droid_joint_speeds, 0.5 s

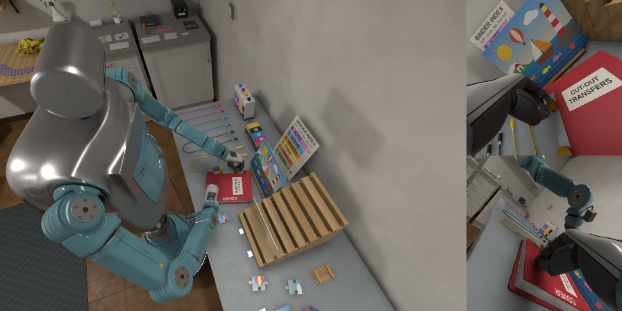R joints 41 27 -96 84 12 7 28, 324 54 38, 12 50 -86, 19 84 51, 0, tips 16 47 122, 24 52 126, 6 49 125. L joints 15 24 -43 99 -4 -70 57, 438 170 45, 1 0 -100, -99 -16 -1, 2, tips 9 -42 121, 24 -65 126, 6 -53 122. Torso joints 474. Base. Camera 362 -462 1020, 6 59 -80, 100 -8 1

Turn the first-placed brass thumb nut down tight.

[0.00, 0.00, 0.00, 0.00, 0.00, 0.00, 0.00, 1.00, 0.000, 0.000, 0.000, 0.000, 0.000, 0.000, 0.000, 0.000, 0.000, -0.01, -0.01, 0.00, 0.00, -0.02, 0.00, 0.01, 0.69, -0.002, 0.060, 0.014, 0.004, -0.040, 0.006, 0.002, -0.037, 0.009, 0.000, 0.000, 0.000, 0.000]
